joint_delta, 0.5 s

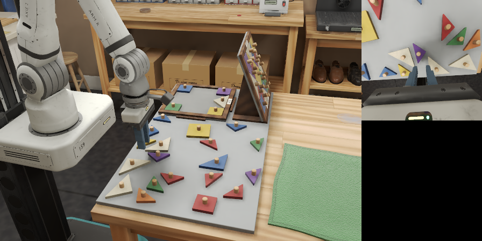R joints 10 11 140 2 28 -14, 388 -53 966, 3 1 -100, 4 -100 -1, 22. Torso joints 538. Base. Camera 752 -755 1504, -29 80 -52, 95 31 -5

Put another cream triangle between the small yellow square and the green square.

R579516504484494433500 B500500500
